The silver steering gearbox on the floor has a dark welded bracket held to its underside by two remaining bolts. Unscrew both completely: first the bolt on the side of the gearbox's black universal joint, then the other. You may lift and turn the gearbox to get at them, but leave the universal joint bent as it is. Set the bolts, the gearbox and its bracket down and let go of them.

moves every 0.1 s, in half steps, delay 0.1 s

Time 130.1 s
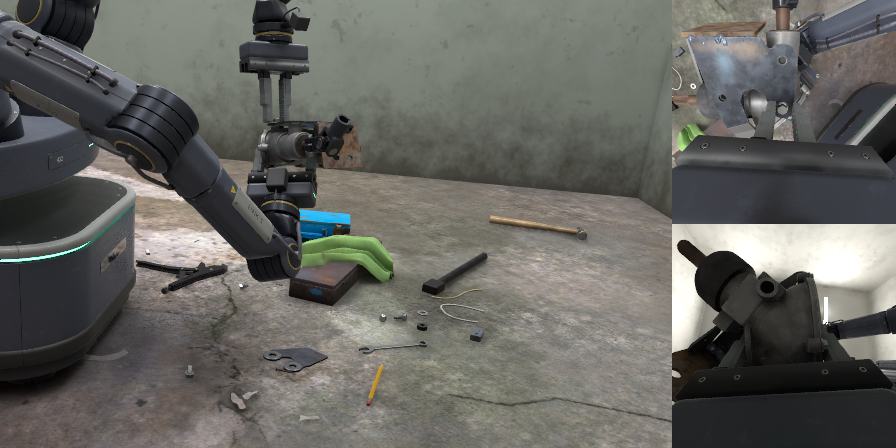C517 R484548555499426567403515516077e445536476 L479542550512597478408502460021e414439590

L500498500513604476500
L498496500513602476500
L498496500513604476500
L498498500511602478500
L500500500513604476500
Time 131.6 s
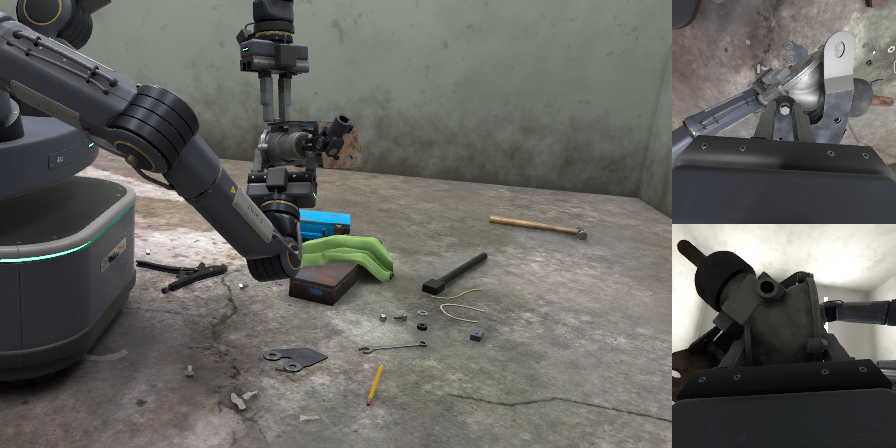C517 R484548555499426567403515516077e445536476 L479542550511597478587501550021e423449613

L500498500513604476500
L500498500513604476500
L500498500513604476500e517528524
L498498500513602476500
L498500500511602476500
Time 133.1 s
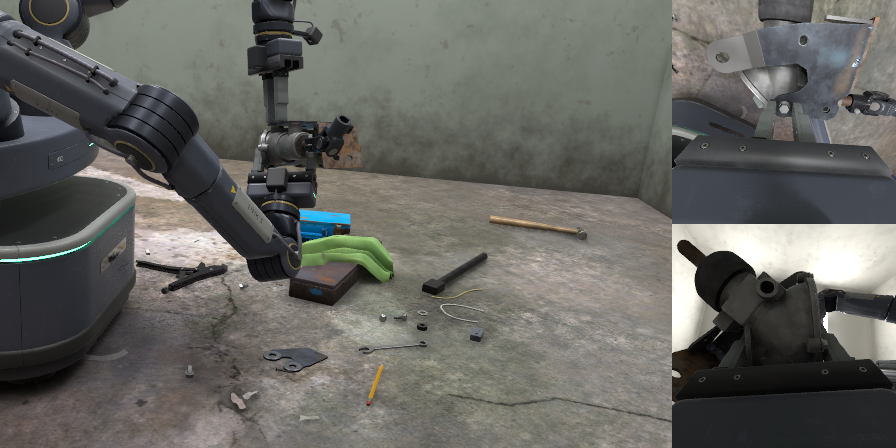C517 R484548555499426567403515516077e445536476 L479542550512597479556476421015e429458623

hold
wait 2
L498498500496478506500
L498498500492436516500
L498498498489406522500
L498498498489398524500
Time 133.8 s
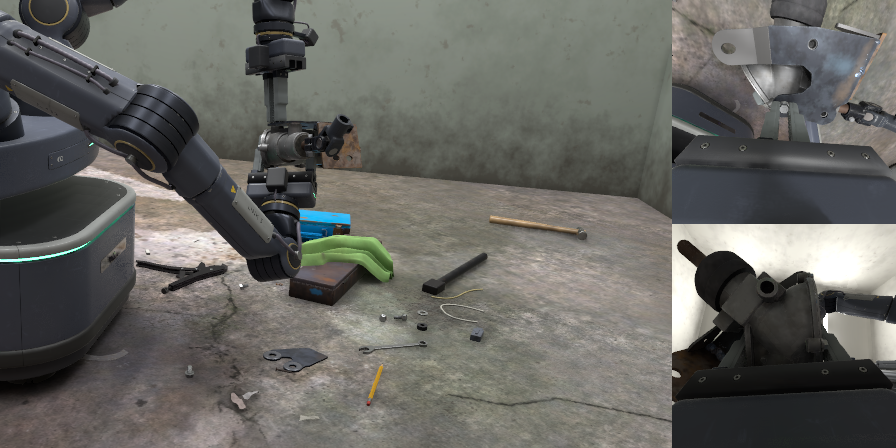C517 R484549555499426568402516516077e445536476 L479542550511597478573477436011e428457622

L498498500487394524500e492482482
L498498500487394524500
L498498500487394524500
L498498500487396524500
L498498500487396524500
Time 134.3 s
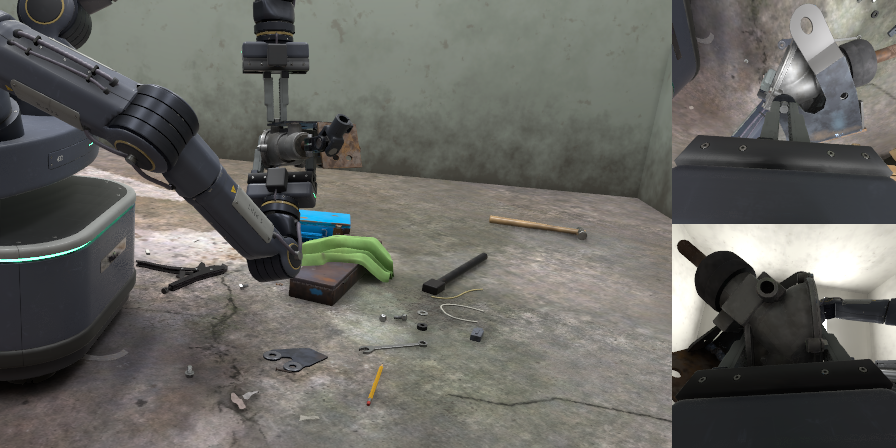C517 R484549555499426567403516516077e445536477 L479542550511597478596495527011e425451616

L496498500487396524500
L496498500489396524500
L496498500489396524500
L496498500487396524500e493490478
L496498500487394524500
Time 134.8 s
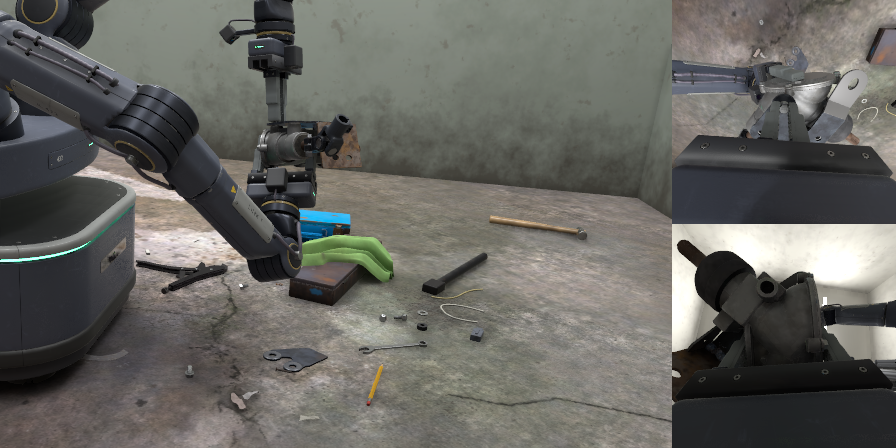C517 R484549555499426567403516516077e445537477 L479542550512597478531517594011e422446608

L496498498487396524500
L496498498487396524500
L496498498487398524500
L496498498487396524500
L496498498487396524500
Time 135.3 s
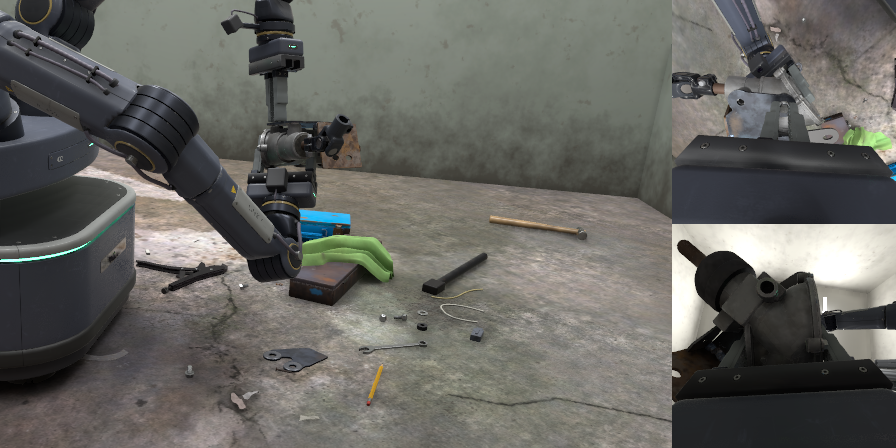C517 R484548555499426567403516516077e445537477 L479542550512597478436524573011e418442602

L496498498487396524500
L496498498487396524500
L498498498487396524500
L498498498487396524500e493496470
L498498498489396522500
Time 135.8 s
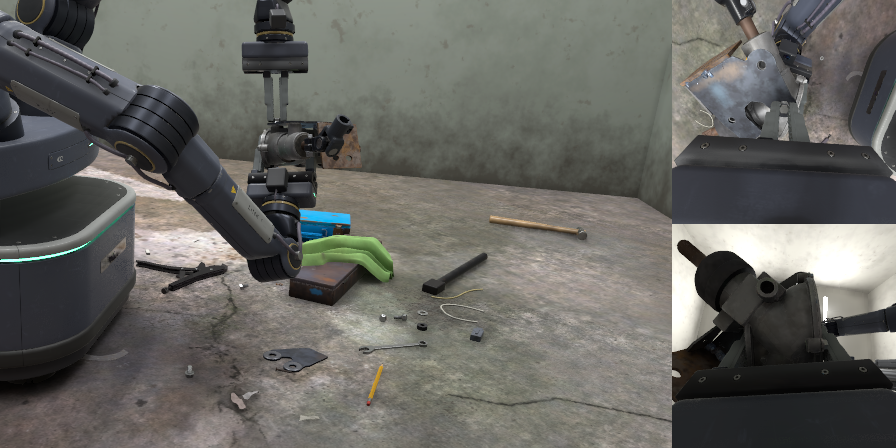C517 R484548554499426567403516516077e445537476 L479542551511597478402508484011e415439593

L498498498489394522500
L498498498487394522500
L498498498490418518500e491498460
L498498498496460508500
hold
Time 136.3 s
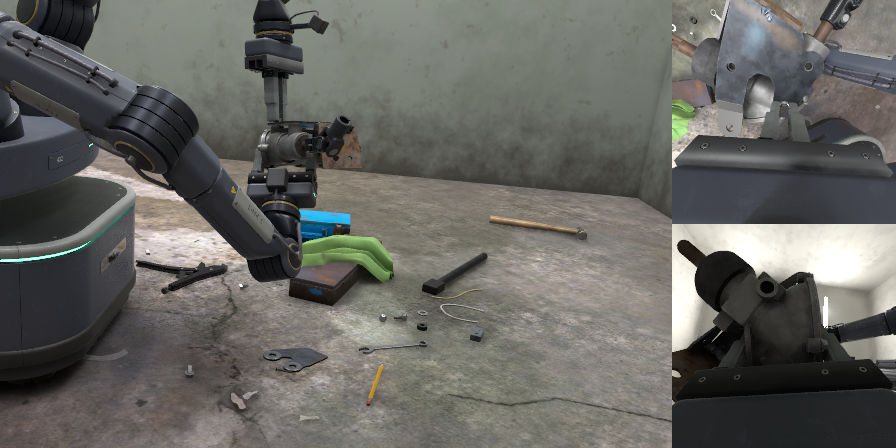C517 R484548555499426567403516516077e445537476 L479542550512597478453486413011e412438583

L500498500500500500500
hold
hold
hold
L498498500500500498510
hold
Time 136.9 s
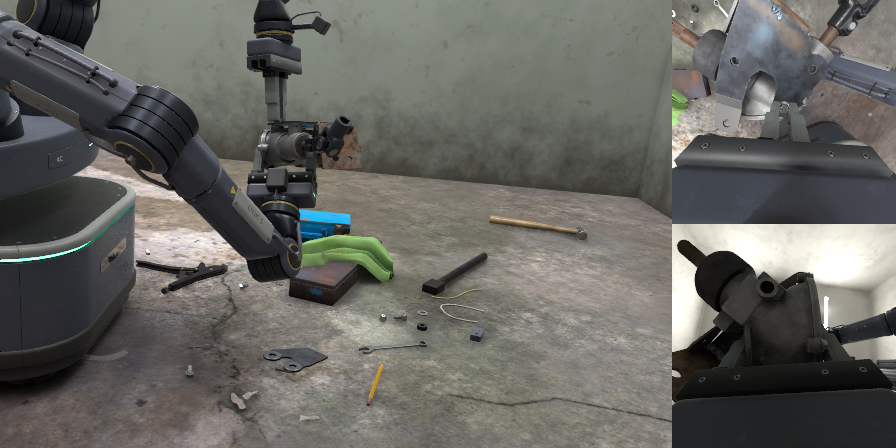C517 R484548555499426567402515516077e445537476 L479542550511597479457485411011e412438582

hold
hold
L500498500502524496500
L500498500506566486500
L498498500511594478500
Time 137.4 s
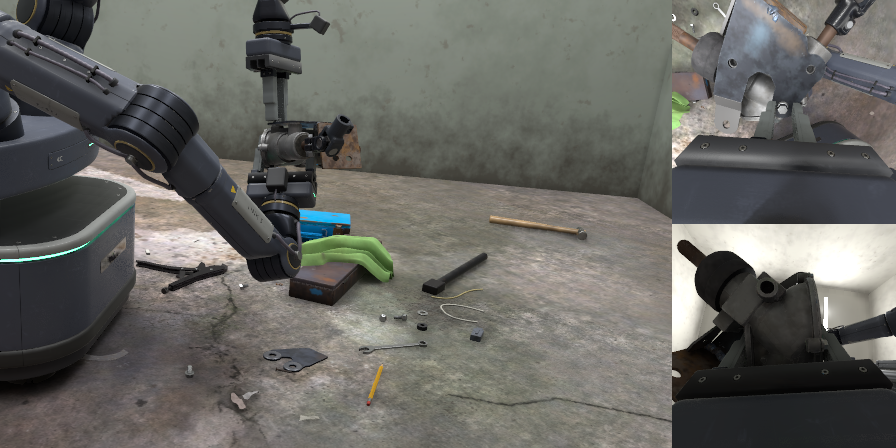C517 R484548555499426567403515516077e445536476 L479541550512597478451487414021e412438583

L498498500513602476500
L498498500513604476500
L500498502513604476500
L498498500513606476500
L498498500511602476500
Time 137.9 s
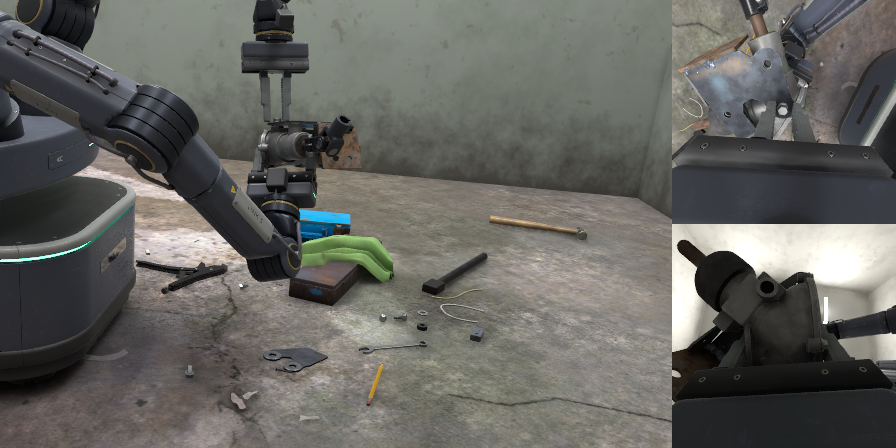C517 R484548555499426567403515516077e445536476 L479542550512597478401510489021e415439591

L498498500511604476500
L500498500513604476500
L500498500513604476500
L498498500513604478500
L498498500513604476500
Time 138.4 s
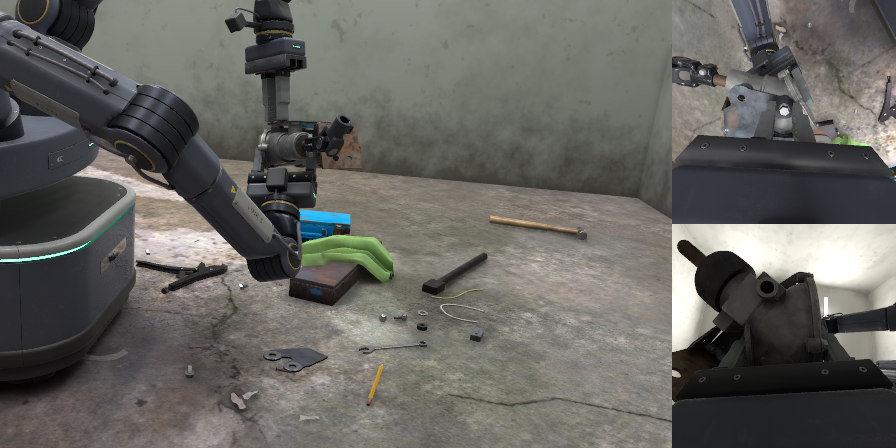C517 R484548555499426567403515516077e445536476 L479541550512597478440525576021e418441600

L498498500511602476500e517518532
L498498500513604476500
L500500500513604476500
L500498500513602476500
L498498502513604476500
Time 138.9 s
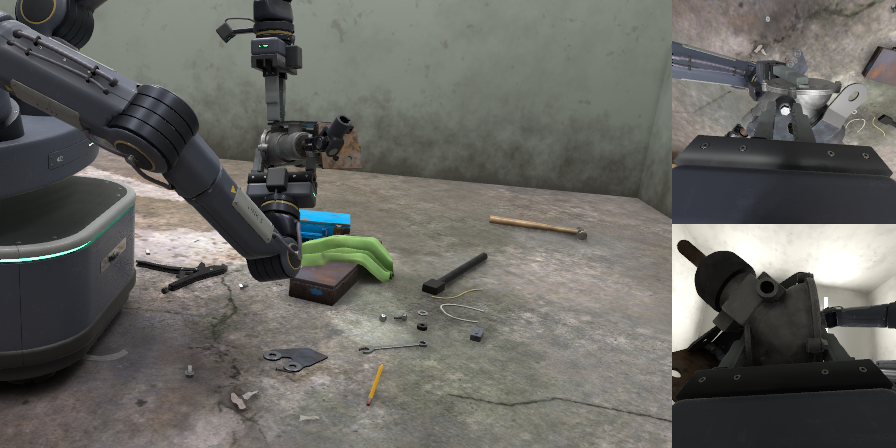C517 R484548555499426567403515516077e445536476 L479542550511597478534517592021e421445608

L498498500513604476500
L498498500513604476500
L498498500513604476500
L498498500513604476500
L500498500513604476500e517528528
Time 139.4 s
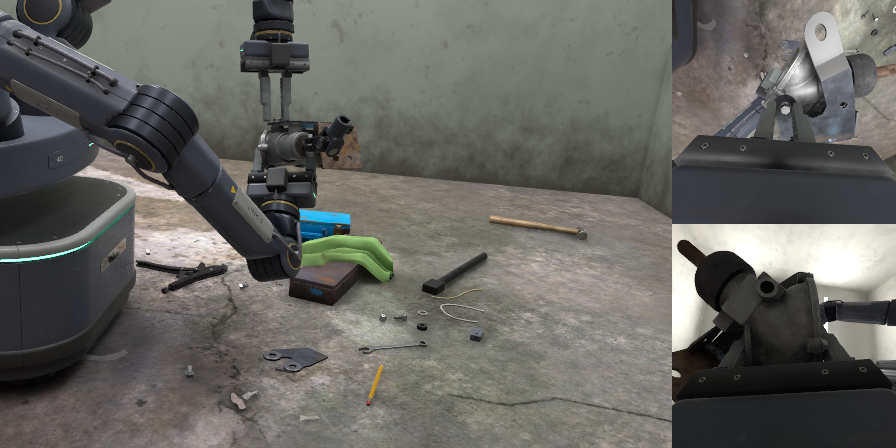C517 R484548555499426567403515516077e445536476 L479542550511597479597494523021e424449614

L500498500513604476500
L500498500511602476500
L498498498513606476500
L498498500510582482500
L500498500504538492500
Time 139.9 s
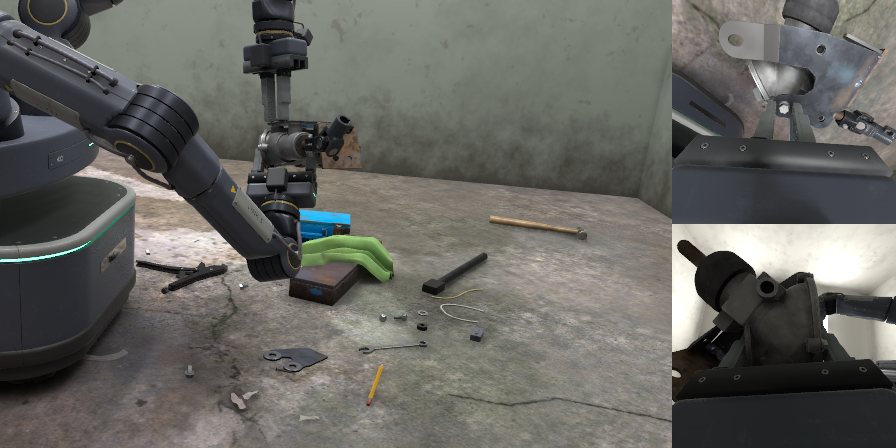C517 R484548555499426567403515516077e445536476 L479542550512597479569477431021e428456621

hold
hold
hold
L498498500500500498479
hold
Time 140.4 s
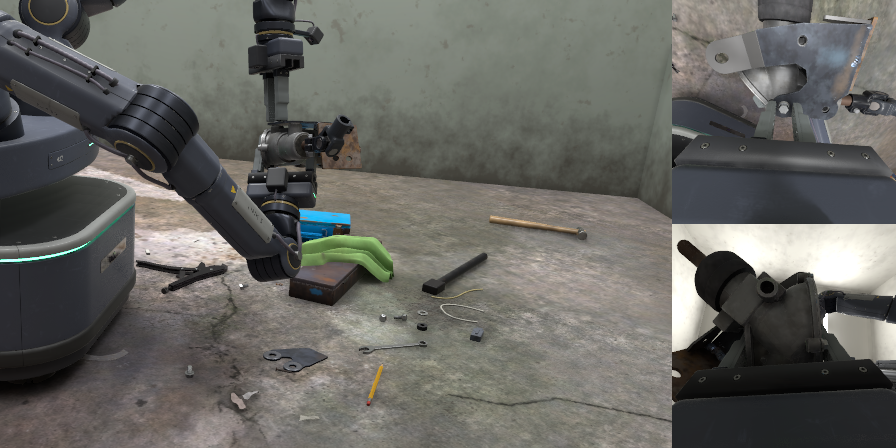C517 R484549555499426567403515516077e445536476 L479542550511597479556476420021e428457622

hold
hold
hold
hold
L498498500496476506500
L498498500492434516500
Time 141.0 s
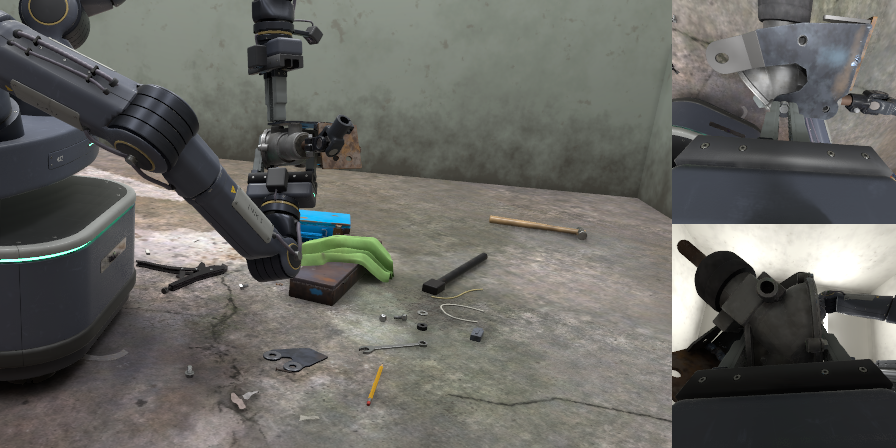C517 R484549555499426567402515516077e445536476 L479542550512597479555476420011e428457622

L498498500489404522500
L498498498489398524500
L498498500487398524500
L498498500487394524500e491484480
L498498500487396524500
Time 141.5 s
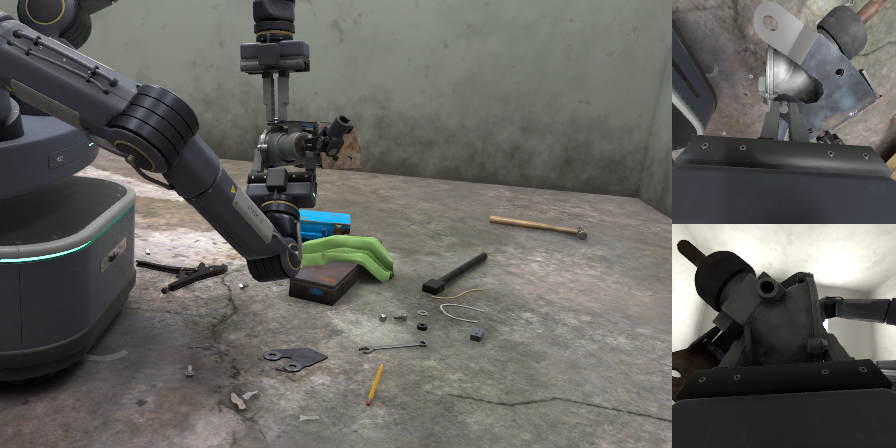C517 R484549555499426567403516516077e445536476 L479542550511597479596484478011e425452617

L498498500487396524500
L496498500489398524500
L496498500489396524500
L496498500487396524500
L496498500487396524500
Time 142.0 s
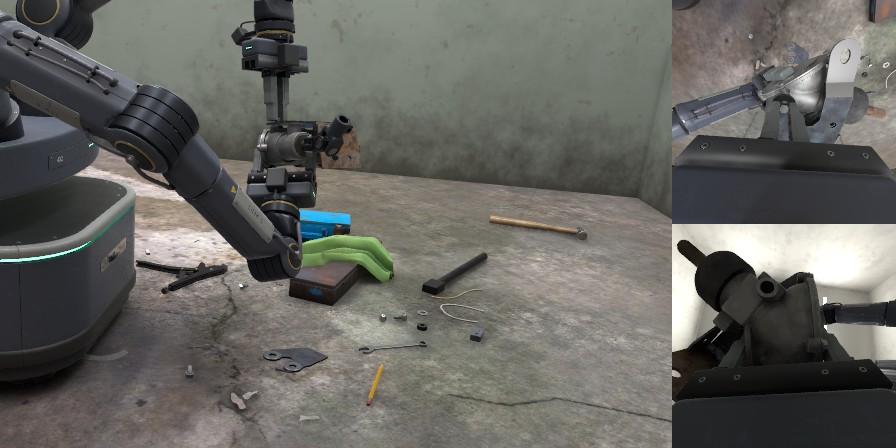C517 R484549555499426567403516516077e445536476 L479541550511597478565509575011e422447610

L496498500487394524500
L496498498487396524500
L496498498487396524500e495490476
L496498498487396524500
L496498498487398524500
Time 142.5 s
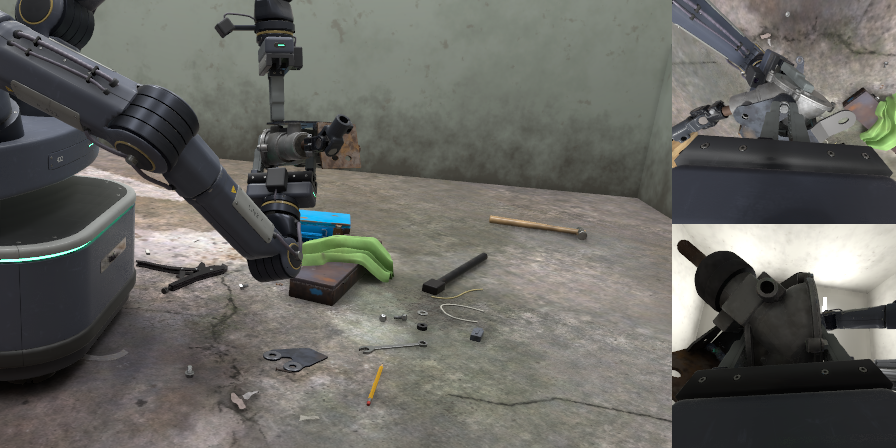C517 R484548555498426567403516516077e445536477 L479541550512597478480524595011e419443603

L496498498487396524500
L496498498487394524500
L496498498487396524500
L496498498487398524500
L496498498487396524500
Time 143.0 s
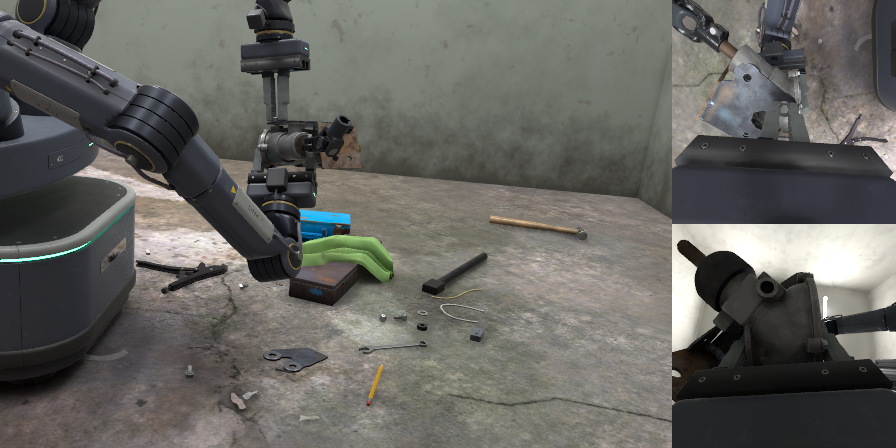C517 R484548554499426567403516516077e445537477 L479541551512597478404517524011e416440595

L496498498487394524500
L498498498487394524500
L498498498487396524500e493500470
L498498498487396522500
L498498498492418518500
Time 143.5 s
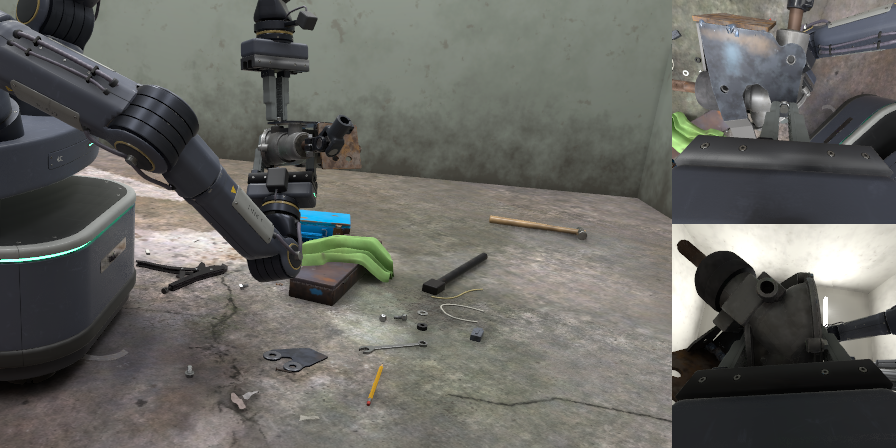C517 R484548555499426567403516516077e445537476 L479541551511597478426493433011e413438586

L498498498496464508500
hold
hold
L500498500500500500510
hold
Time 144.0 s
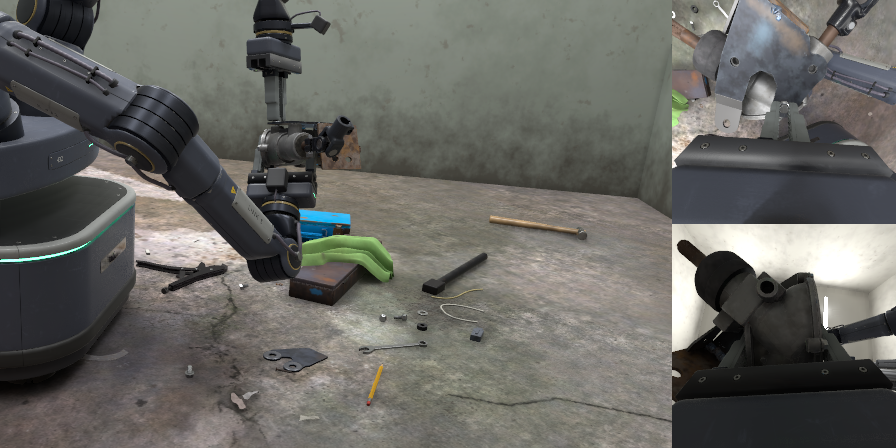C517 R484548554499426567403516516077e445537476 L479541550512597478457485411011e412438582

hold
hold
L498498500
hold
L498498500500506498500
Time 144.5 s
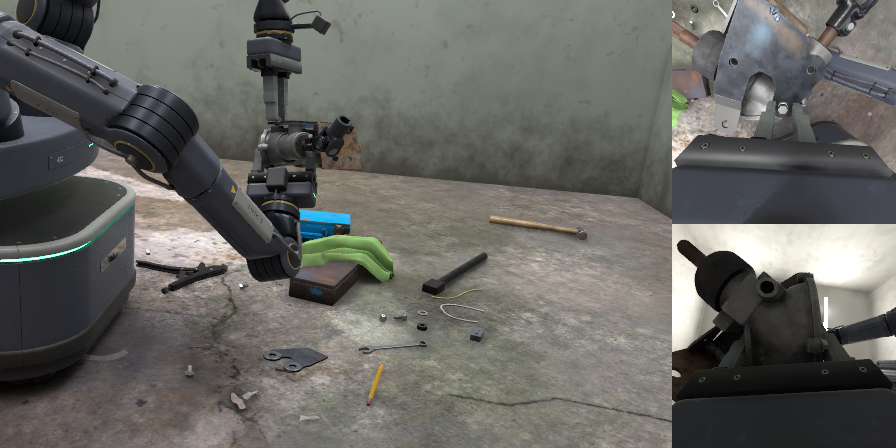C517 R484548555499426567402515516077e445536476 L479541550511597478457485411021e412438582

L500498500504544488500
L500498500511582480500
L498498500513602476500
L498498500513604476500
L498498502513604476500
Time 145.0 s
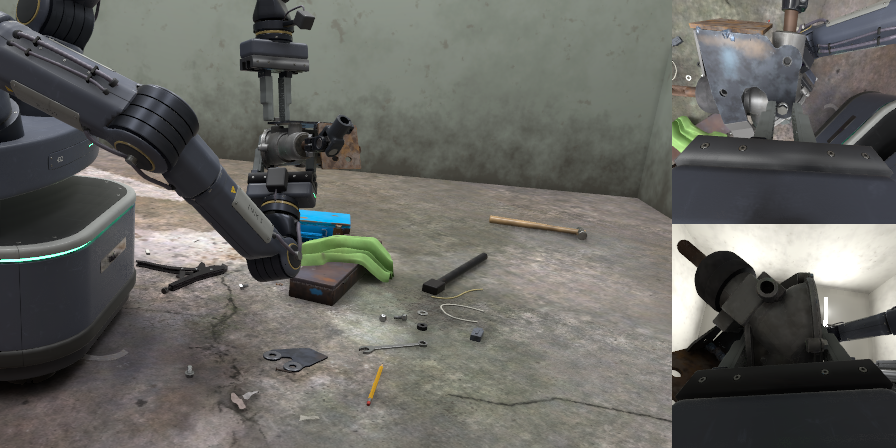C517 R484548555499426567403515516077e445536476 L479541550512597478412500452021e413438587

L498498500513602478500
L498498500511602478500
L500498500511606476500
L500498500513604476500
L498498500513604476500
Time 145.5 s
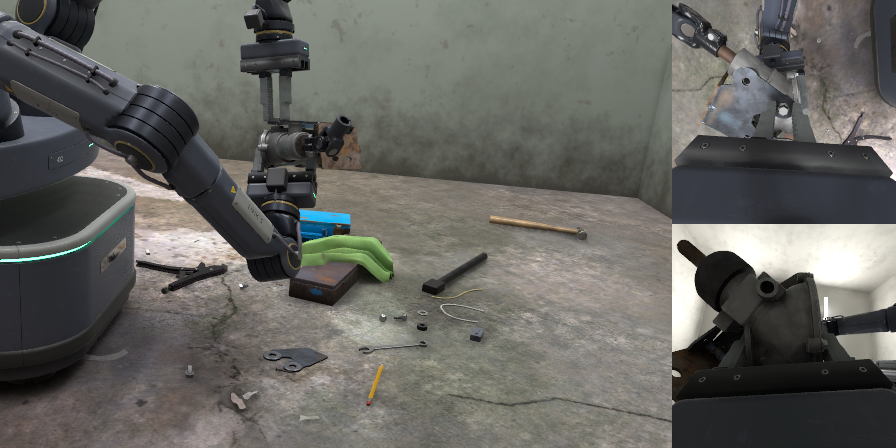C517 R484548555499426567403515516077e445536476 L479541550512597478413521545021e416440596

L498498500513606476500
L498498500513604476500
L498498500511602476500
L498498500511604476500
L500498500513604476500
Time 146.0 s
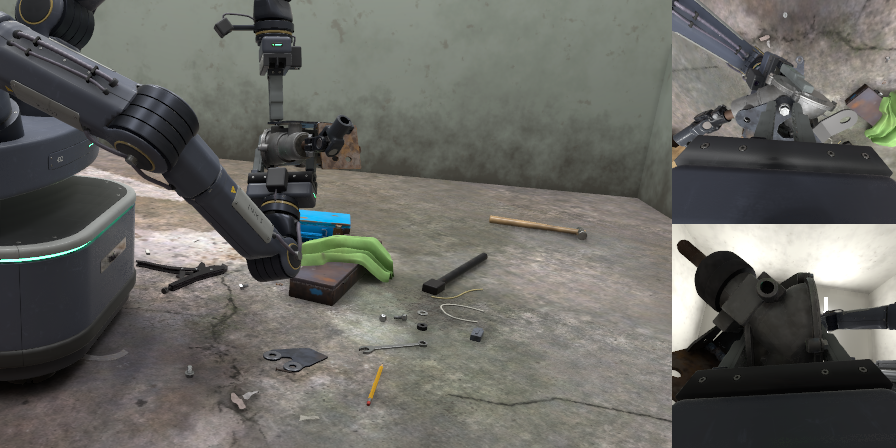C517 R484548555499426567403515516077e445536476 L479541550512597478495523597021e419443604

L500498500513604476500
L498498500513602476500
L498498500513604476500
L498498500513604476500
L500498500513602476500
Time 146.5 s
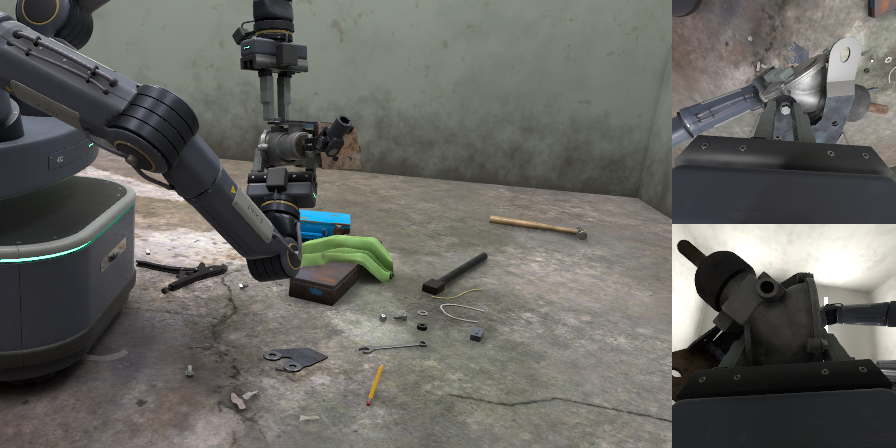C517 R484548555499426567403515516077e445536476 L479541550511597478581504559021e422447610

L498498500513606476500e517524528
L500498500513604476500
L500498500513604476500
L498498498511604476500
L498498500513606476500
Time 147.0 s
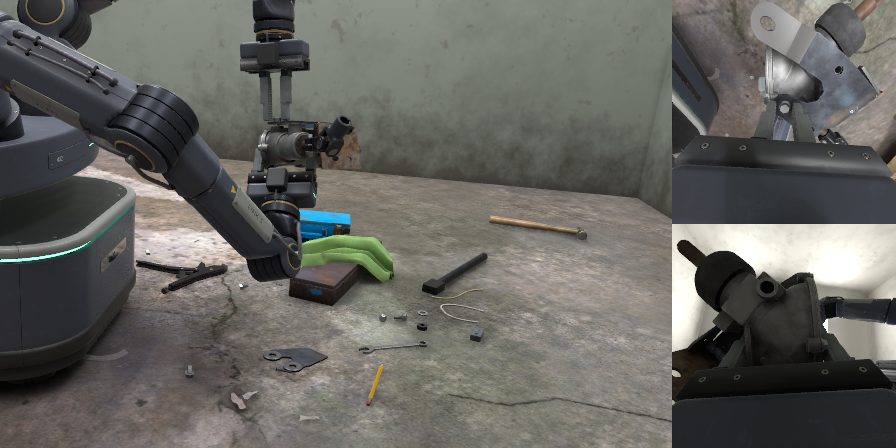C517 R484549555499426567403515516077e445536476 L479541550511597479592482465021e425452617

L500498500511598476500
L500498500506562484500
L498498500502520494500
hold
L498498500500500500500
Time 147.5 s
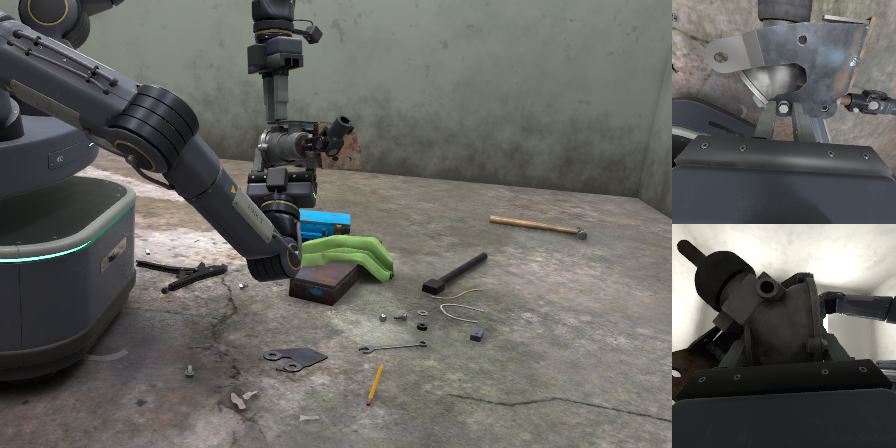C517 R484548555499426567403515516077e445536476 L479541550512597478556475421021e427456621

hold
hold
L500498500500500500479
hold
hold
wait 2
